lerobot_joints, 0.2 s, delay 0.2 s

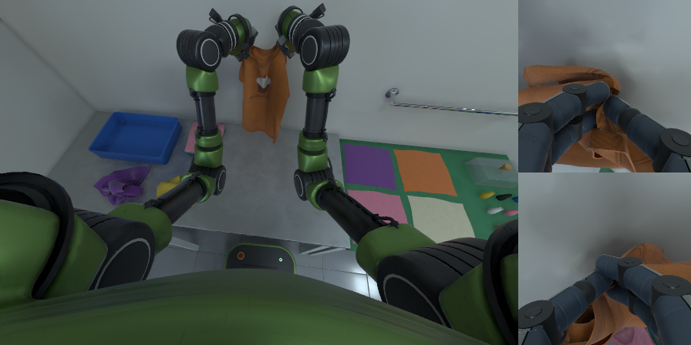R joints -17 41 116 15 -70 147, 712 -17 486, 78 13 -61, -40 -65 -65, 0, tips 0 -2 146, 12 2 147, -12 8 147. L joints -6 37 119 29 -71 141, 713 95 467, 78 -15 -61, 37 -67 64, 0, tips 0 6 147, 12 -5 148, -12 -6 147. Torso joints 598. Base. Head 5 62. Camera 99 6 784, 46 4 -88, 9 -100 0
{"right_j1.pos": -16.9, "right_j2.pos": 40.6, "right_j3.pos": 116.0, "right_j4.pos": 15.0, "right_j5.pos": -70.1, "right_j6.pos": 146.5, "right_grip.pos": 0, "right_thumb_x.pos": 0.0, "right_thumb_y.pos": -2.4, "right_thumb_z.pos": 145.8, "right_index_x.pos": 11.5, "right_index_y.pos": 1.6, "right_index_z.pos": 147.1, "right_middle_x.pos": -11.5, "right_middle_y.pos": 7.9, "right_middle_z.pos": 147.3, "left_j1.pos": -5.9, "left_j2.pos": 37.0, "left_j3.pos": 118.8, "left_j4.pos": 28.8, "left_j5.pos": -71.4, "left_j6.pos": 140.8, "left_grip.pos": 0, "left_thumb_x.pos": 0.0, "left_thumb_y.pos": 6.2, "left_thumb_z.pos": 146.7, "left_index_x.pos": 11.5, "left_index_y.pos": -4.9, "left_index_z.pos": 147.6, "left_middle_x.pos": -11.5, "left_middle_y.pos": -6.5, "left_middle_z.pos": 147.1, "t1.pos": 597.6, "forward.pos": 0.0, "left.pos": 0.0, "turn_left.pos": 0.0, "pan.pos": 5.1, "tilt.pos": 62.0}

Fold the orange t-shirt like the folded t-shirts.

{"right_j1.pos": -16.8, "right_j2.pos": 40.6, "right_j3.pos": 116.0, "right_j4.pos": 15.2, "right_j5.pos": -70.1, "right_j6.pos": 146.4, "right_grip.pos": 0, "right_thumb_x.pos": 0.0, "right_thumb_y.pos": 12.1, "right_thumb_z.pos": 138.3, "right_index_x.pos": 11.5, "right_index_y.pos": -9.9, "right_index_z.pos": 141.0, "right_middle_x.pos": -11.5, "right_middle_y.pos": -4.3, "right_middle_z.pos": 141.9, "left_j1.pos": -6.1, "left_j2.pos": 37.0, "left_j3.pos": 118.6, "left_j4.pos": 28.7, "left_j5.pos": -71.2, "left_j6.pos": 140.8, "left_grip.pos": 0, "left_thumb_x.pos": 0.0, "left_thumb_y.pos": -10.7, "left_thumb_z.pos": 138.2, "left_index_x.pos": 11.5, "left_index_y.pos": 8.4, "left_index_z.pos": 141.1, "left_middle_x.pos": -11.5, "left_middle_y.pos": 5.0, "left_middle_z.pos": 141.8, "t1.pos": 597.6, "forward.pos": -0.1, "left.pos": -0.2, "turn_left.pos": 0.0, "pan.pos": 5.1, "tilt.pos": 62.0}
